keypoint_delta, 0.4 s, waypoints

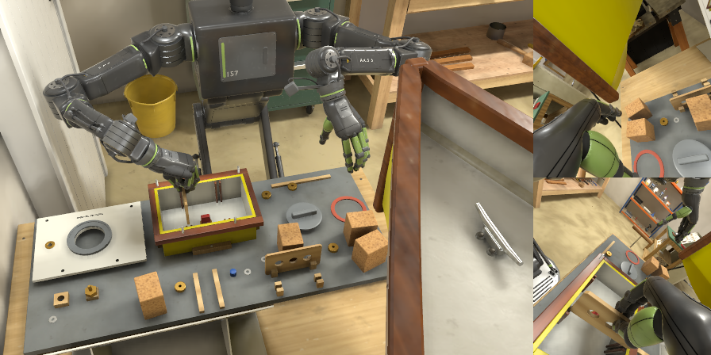R -198 919 900, 5 100 -1, 96 -5 26, 0, tips 15 39 124, 23 54 125, 6 53 126, -10 43 56, -22 42 51. L 179 843 942, 0 100 -1, -54 1 84, 96, tips 15 12 123, 21 -106 124, 4 -106 125, -13 -107 122, -28 -104 102. Base. Camera 1095, 1 70 71, 100 -1 0

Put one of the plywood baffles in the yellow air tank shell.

R500510500t507544471i495476487m498475483r500499501l500500500 L500500500 B500500500
